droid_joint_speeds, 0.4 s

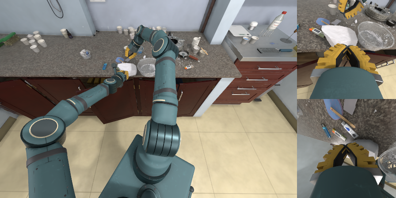R joints 67 52 38 48 -7 70 -165, 539 -650 98, 46 38 -80, -75 -32 -58, 0. L joints -26 90 45 69 19 -12 98, 470 -494 78, 25 -90 -36, -96 -28 4, 0. Torso joints 25. Camera 45 -63 611, 27 -50 -82, -88 -48 0

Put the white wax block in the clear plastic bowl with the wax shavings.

[-0.13, 0.19, 0.04, -0.31, -0.04, 0.23, -0.23, 1.00, 0.00, 0.00, 0.00, 0.00, 0.00, 0.00, 0.00, 0.99, 0.000]
